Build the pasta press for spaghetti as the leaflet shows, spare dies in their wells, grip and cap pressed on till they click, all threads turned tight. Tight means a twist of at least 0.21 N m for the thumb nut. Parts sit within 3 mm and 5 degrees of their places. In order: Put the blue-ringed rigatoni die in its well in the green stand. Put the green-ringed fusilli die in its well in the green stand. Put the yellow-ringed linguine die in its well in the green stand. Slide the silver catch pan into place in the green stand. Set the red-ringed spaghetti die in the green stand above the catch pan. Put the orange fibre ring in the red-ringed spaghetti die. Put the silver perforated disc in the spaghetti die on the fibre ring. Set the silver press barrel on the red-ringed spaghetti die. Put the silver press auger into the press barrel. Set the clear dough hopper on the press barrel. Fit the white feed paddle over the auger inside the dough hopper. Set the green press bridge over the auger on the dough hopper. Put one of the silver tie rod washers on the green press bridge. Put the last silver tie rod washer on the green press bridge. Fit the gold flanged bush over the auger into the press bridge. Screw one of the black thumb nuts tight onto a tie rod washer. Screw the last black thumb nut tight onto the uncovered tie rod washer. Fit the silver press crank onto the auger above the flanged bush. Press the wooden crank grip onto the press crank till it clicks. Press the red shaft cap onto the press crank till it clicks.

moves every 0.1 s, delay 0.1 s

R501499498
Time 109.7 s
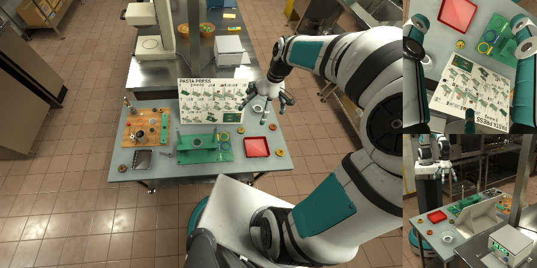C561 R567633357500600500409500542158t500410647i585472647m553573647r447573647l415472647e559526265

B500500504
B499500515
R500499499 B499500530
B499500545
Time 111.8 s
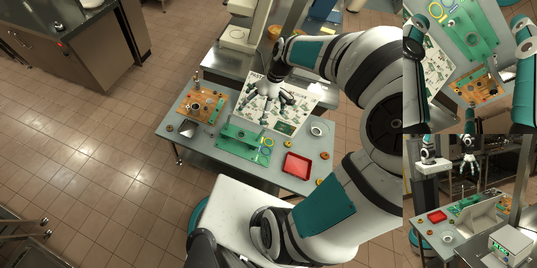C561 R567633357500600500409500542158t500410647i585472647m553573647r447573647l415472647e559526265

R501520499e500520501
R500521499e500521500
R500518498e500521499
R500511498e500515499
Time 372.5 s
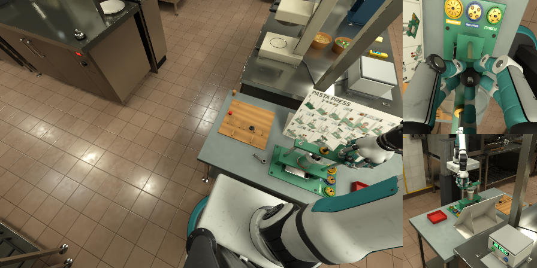C561 R656654302501600500406501466028t500478647i521493647m513518647r487518646l479493646e586530259

R499500499m500500499r500501500l504502500
Rt500504498i494502497m497495497r502497498l504501498
Rt500509497i488504496m493490495r506492495l508503495
Rt500510496i487504495m492489494r506491495l510504494
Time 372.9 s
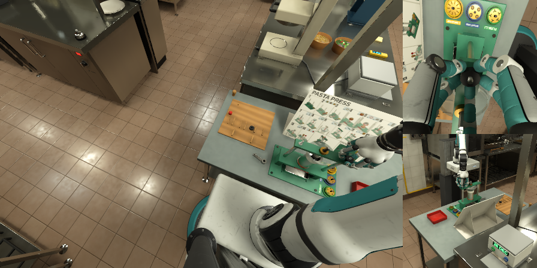C561 R656654302501600500406501466026t500479646i521493646m512517647r488517646l481493647e586530259

R499499499500513500500r506492495
R499499499500534500500
R499499499501548500500
R499499499501552500500t500509496i488505494m491489494r506491495l511503494
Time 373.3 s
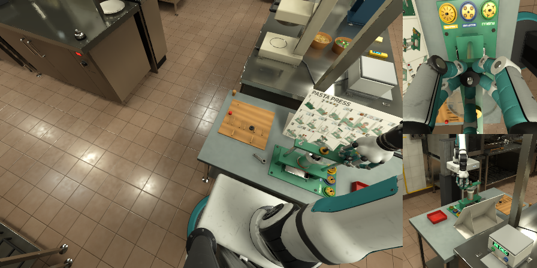C561 R656654302501600500400501507024t500480646i519493647m512516647r489516646l481494646e586530259

R499499499501552500500t500510495i486506493m490488493r507489494l513503493
R499499499501552500500t500511495i485507492m489487492r508488493l514503492
R499499499501553500500
R499499499501553500500l514504492
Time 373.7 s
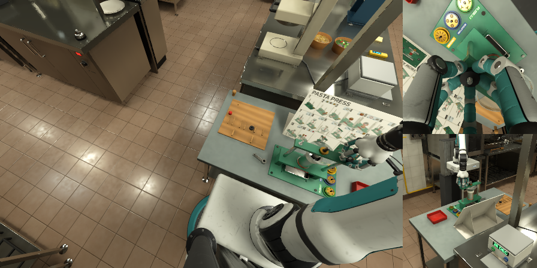C561 R656654302501600500427501568024t500480647i519493647m511516647r488516646l481494646e586530259

R499499499501552500500t500511494
R499500499501552500500
R499500499501553500500
R499499499501553500500
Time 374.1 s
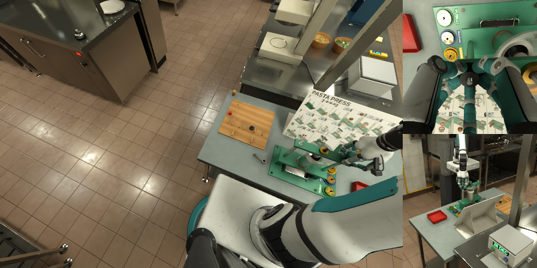C561 R656654302502600500496500600024t500480646i519493646m511516647r488516646l481494646e586530259

R499499499501552500500
R499499499501552500500
R499499499501553500500i486507491m489488491r507487492l515502492
R499499499501553500500
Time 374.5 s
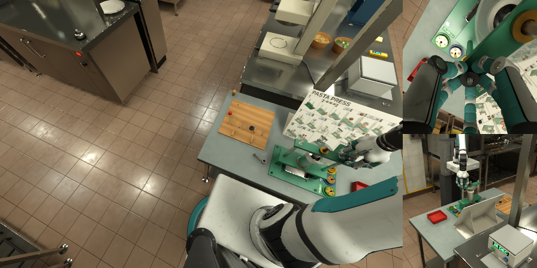C561 R656654302502600500567499574023t500480646i518493646m512515647r489517646l481495646e586530259

R499499500501553500500i486509492m487489491r506486492l515500493
R499499499501553500500
R499499499501553500500i488511492m485491491r504485492l516497493
R499499499501553500500i489512492r502484492l516495493
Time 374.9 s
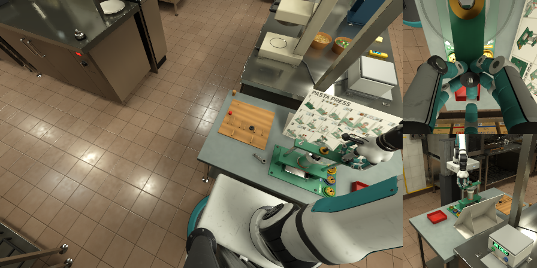C561 R656654302502600500600498506023t500481646i517491646m514514646r492518646l480498646e586530259

R500499499501553500500i489514492m483492491r501483492l516493493
R500499499501554500500i490515492m481493491r499482493l516492493
R499499499501541500500i492516493m480496492r497481493l516489493
R499499498500520500500
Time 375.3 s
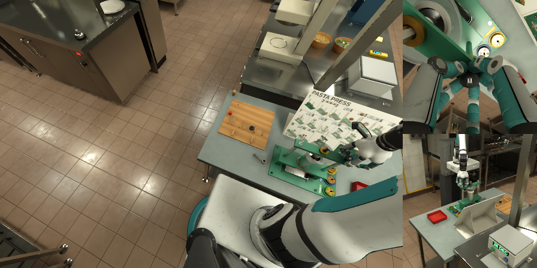C561 R656654302502600500574499433023t500481646i514489645m516511646r494520646l479501646e586530258

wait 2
Ri493515494m482496493r497481493l517490493
Rt500505498i496505497m494497497r501493497l508498497
Rt500499500i500501500m500501500r500500501l500500501
Ri501500500m500501500r499500500l499499500
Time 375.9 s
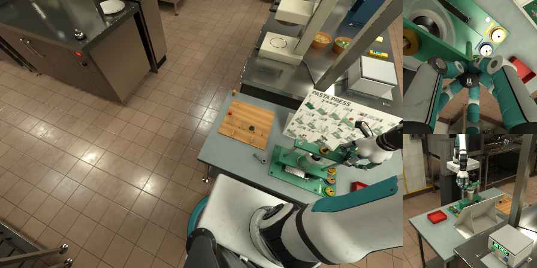C561 R656654302501600500572499430023t500481646i514488645m516510646r495520645l479502645e586530259

Rt500499500i501501500m499502500r498500500
Rt500499500i501501500r497500500l499498500
Rt500498500i502501500m499502500r497500500l498498500
Rt500494500i507501500m501507500r494503500l495497500
